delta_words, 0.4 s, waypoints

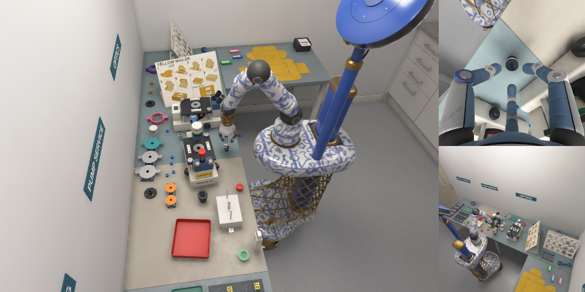R 45 1205 1100, 0 100 0, -94 0 -35, 42, tips 0 -29 147, 25 15 146, -26 15 147. Base. Camera 2093, 0 75 66, 100 0 0

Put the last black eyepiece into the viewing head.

R down 48 tipaway 0 open 1t500500500i500500500m500500500 B500500500
